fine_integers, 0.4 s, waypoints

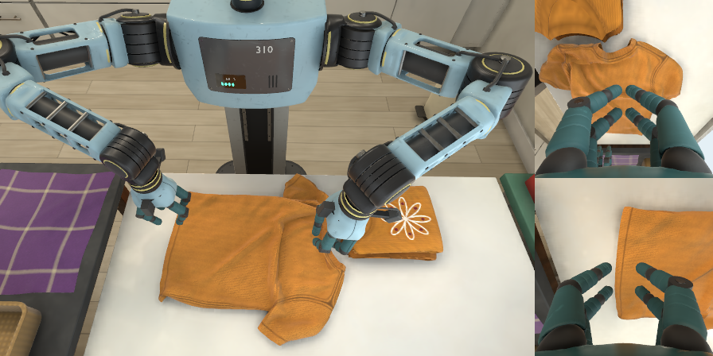R 384 -172 84, 0 6 -100, 0 100 6, 31, tips 19 -23 132, 19 24 131, -19 24 131, -19 -24 131. L 458 162 142, 1 -21 -98, 100 0 1, 4, tips 18 10 131, 19 -10 131, -19 -10 131, -19 10 131. Base. Camera 715 58 749, -54 -2 -84, -2 100 -1
38356,-17240,8424,51,-31377,-894,3070,1903,-2331,13159,1857,2359,13143,-1857,2388,13103,-1857,-2389,13102,45813,16196,14210,21084,21079,-2171,393,1833,993,13149,1857,-1020,13120,-1857,-982,13095,-1857,992,13114,0,0,0

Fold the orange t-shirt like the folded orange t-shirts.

39211,-17422,1499,-1073,-31385,-1593,3079,1801,-2423,13131,1857,2331,13138,-1857,2403,13099,-1857,-2358,13096,45805,16292,14160,21085,21080,-2174,375,1833,987,13151,1857,-1053,13142,-1857,-944,13107,-1857,1030,13170,-5,3,-1
